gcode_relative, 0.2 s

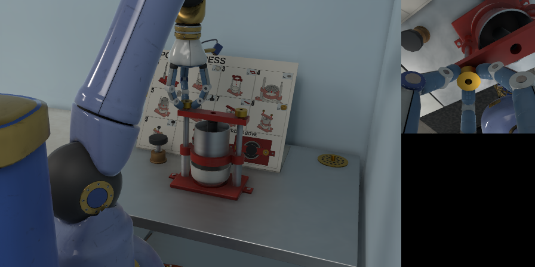R 516 -66 205, 0 0 -100, -95 -32 0, 22, tips 0 -19 146, 17 10 146, -16 10 146. Base. Camera -443 -235 510, 92 13 -37, 15 -99 3

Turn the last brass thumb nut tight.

G91 G1 X-0.3 Y-0.5 Z-0.1 A0.1 B0.0 C-6.6 S7.3
M100 (thumb) 0.0 -5.2 3.1
M100 (index) 5.9 3.1 5.0
M100 (middle) -6.2 3.3 4.0
